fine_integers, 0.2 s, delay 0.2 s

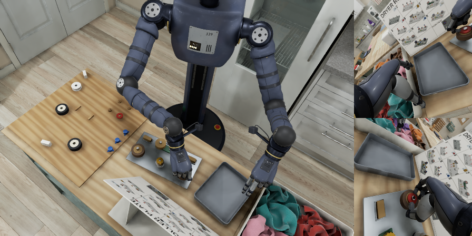R 606 45 55, 0 0 -100, 83 56 0, 15, tips 17 25 107, 18 67 108, 6 44 70, -10 40 63, -21 39 57. L 600 310 118, 0 0 -100, -94 33 0, 96, tips 15 12 123, 24 -105 124, 6 -106 125, -10 -40 66, -21 -39 60. Base. Camera 1061 75 1075, -57 -9 -82, -23 97 5
60610,4541,5483,-14669,-27751,27,1483,1701,2543,10653,1758,6698,10833,643,4353,7048,-998,4003,6262,-2126,3923,5653,59974,30996,11810,18187,-25561,-13,9600,1516,1231,12299,2390,-10540,12434,598,-10621,12529,-993,-4040,6637,-2141,-3939,6000,0,0,0

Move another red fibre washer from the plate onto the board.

60155,3982,8724,-14548,-27826,4,1216,1703,2670,10571,1766,6329,10681,643,4353,6649,-992,4097,5933,-2050,4034,5391,59923,30979,11858,18191,-25566,-10,9600,1512,1200,12309,2351,-10557,12427,551,-10622,12529,-994,-4055,6656,-2158,-3893,5923,0,-2,0
